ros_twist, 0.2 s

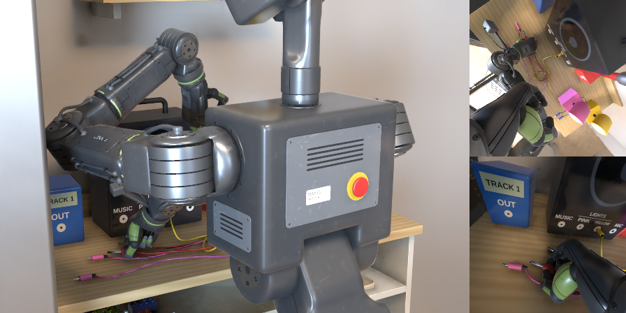R 528 89 -4, 17 36 -92, 90 -44 0, 0, tips 18 35 106, 19 56 107, 7 44 66, -10 41 59, -21 40 53. L 436 -115 310, 8 -91 -41, -17 -42 89, 13, tips 17 -27 106, 17 -67 108, 6 -44 74, -10 -40 66, -21 -39 60. Base. Camera -871 747 627, 80 -55 -25, -57 -82 0

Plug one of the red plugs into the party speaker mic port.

right_twist: {linear: {x: 0.000, y: 0.001, z: 0.020}, angular: {x: 0.00, y: 0.00, z: 0.00}}
right_gripper: {position: 0.000}
right_thumb: {thumb_x: 0.000, thumb_y: 0.000, thumb_z: 0.000}
right_index: {index_x: 0.000, index_y: 0.000, index_z: 0.000}
right_middle: {middle_x: 0.000, middle_y: 0.000, middle_z: -0.005}
right_ring: {ring_x: 0.000, ring_y: 0.003, ring_z: -0.005}
right_little: {little_x: -0.001, little_y: 0.003, little_z: -0.007}
left_twist: {linear: {x: 0.000, y: 0.000, z: 0.000}, angular: {x: 0.00, y: 0.00, z: 0.00}}
left_gripper: {position: 0.014}
left_thumb: {thumb_x: 0.000, thumb_y: 0.000, thumb_z: 0.000}
left_index: {index_x: 0.000, index_y: 0.000, index_z: 0.000}
left_middle: {middle_x: 0.000, middle_y: 0.000, middle_z: 0.000}
left_ring: {ring_x: 0.000, ring_y: 0.000, ring_z: 0.000}
left_little: {little_x: 0.000, little_y: 0.000, little_z: 0.000}
cmd_vel: {linear: {x: 0.000, y: 0.000}, angular: {z: 0.00}}
